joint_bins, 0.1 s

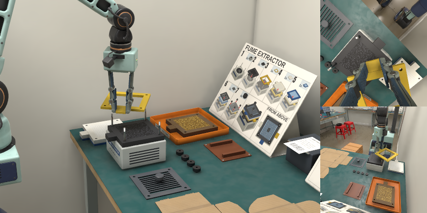R joints -28 14 -22 113 7 54 -57, 442 68 182, -1 1 -100, -86 51 1, 31. Torso joints 326. Base. Camera -48 -1366 806, 37 85 -38, 92 -39 1

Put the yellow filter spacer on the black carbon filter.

141 132 130 122 130 130 89 37 128 128 128 128
